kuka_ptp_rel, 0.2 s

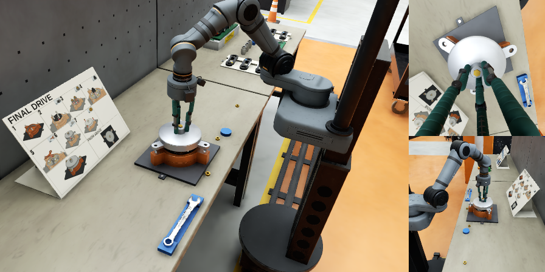R joints 6 -57 36 91 -16 62 -73, 468 297 137, 0 0 -100, -96 -29 0, 33. Torso joints 775. Base. Camera 63 1203 818, 26 -77 -58, -92 -37 8

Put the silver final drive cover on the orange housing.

PTP_REL {A1 0.11, A2 -0.22, A3 0.58, A4 0.26, A5 0.31, A6 -1.00, A7 0.41}
GRIP(22.0)
